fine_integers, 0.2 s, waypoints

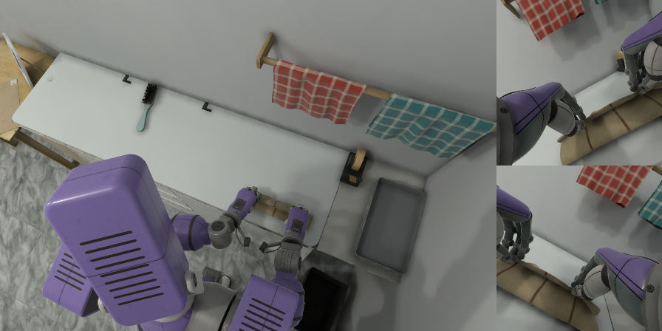R 400 -155 854, 41 14 -90, 91 -2 41, 0, tips 15 39 125, 22 49 125, 4 49 124, -13 47 122. L 395 -16 852, 41 -14 -90, -91 1 -41, 0, tips 15 -41 123, 21 -55 125, 4 -55 124, -12 -51 121. Base. Camera 144 -190 1965, 30 21 -93, 39 -92 -8
39967,-15478,85408,20224,20511,5871,0,1511,3860,12516,2233,4937,12539,426,4877,12445,-1250,4723,12180,39515,-1624,85158,-19975,20768,-5815,0,1523,-4139,12317,2125,-5469,12465,418,-5512,12437,-1218,-5116,12128,0,0,0

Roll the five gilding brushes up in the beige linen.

39687,-15487,85205,20188,20494,5864,0,1674,5705,11848,2022,3923,12150,437,4664,12355,-1251,4803,12182,39232,-1632,84848,-19985,20753,-5855,0,1537,-4273,12324,2077,-5250,12378,417,-5498,12435,-1219,-5194,12128,1,-1,-1
